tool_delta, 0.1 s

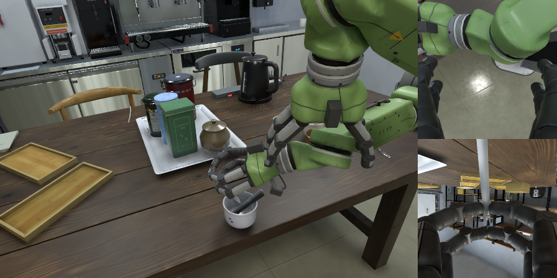R -18 366 477, -90 37 24, -23 7 -97, 4, tips 18 -11 131, 18 9 131, -18 6 130, -18 -6 130. L 158 246 364, 8 96 27, 98 -4 -17, 126, tips 18 74 147, 18 -74 147, -18 -74 147, -18 74 147. Camera 527, -4 49 87, 100 7 0

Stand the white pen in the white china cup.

R519500504500500500496t500502499i500495497m500497498r500503498 L500500500
